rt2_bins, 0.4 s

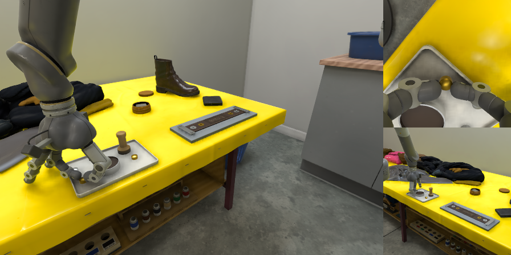R 667 146 12, 0 0 -100, 94 34 0, 10, tips 0 -19 158, 30 120 161, 0 14 160, -30 120 161. Base. Camera 233 342 338, 46 -77 -44, -86 -51 -2

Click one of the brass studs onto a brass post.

0 128 126 144 128 128 126 255 128 129 128 128 120 133 128 128 128 128 120 133 128 128 128
